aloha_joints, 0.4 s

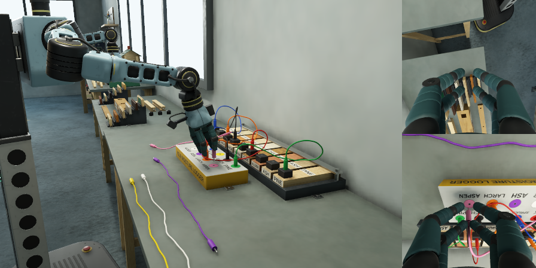R joints 115 113 -125 100 77 -62 -84, 352 -592 105, 29 -8 -95, 26 97 0, 14, tips 19 -15 131, 19 15 131, -19 8 130, -19 -10 130. L joints 70 74 -64 102 91 -98 3, 444 363 228, -4 -8 -100, -91 42 0, 14, tips 19 15 131, 19 -15 131, -19 -15 131, -19 15 131. Torso joints 740. Base. Camera -216 -1377 419, 55 79 -27, 82 -57 -2
[1.229, 1.291, -1.113, 1.787, 1.593, -1.711, 0.047, 0.12, 0.019, 0.015, 0.131, 0.019, -0.015, 0.131, -0.019, -0.015, 0.131, -0.019, 0.015, 0.131, 2.000, 1.977, -2.185, 1.737, 1.339, -1.086, -1.471, 0.12, 0.019, -0.015, 0.131, 0.019, 0.015, 0.131, -0.019, 0.008, 0.130, -0.019, -0.010, 0.130, 0.740, 0.000, 0.000, 0.000]

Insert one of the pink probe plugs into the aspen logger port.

[1.229, 1.291, -1.113, 1.788, 1.593, -1.711, 0.047, 0.12, 0.019, 0.015, 0.132, 0.019, -0.015, 0.131, -0.019, -0.015, 0.131, -0.019, 0.015, 0.131, 1.994, 1.959, -2.225, 1.725, 1.338, -1.040, -1.458, 0.13, 0.019, -0.015, 0.132, 0.019, 0.015, 0.131, -0.020, -0.001, 0.126, -0.022, 0.000, 0.126, 0.740, 0.000, 0.000, 0.000]
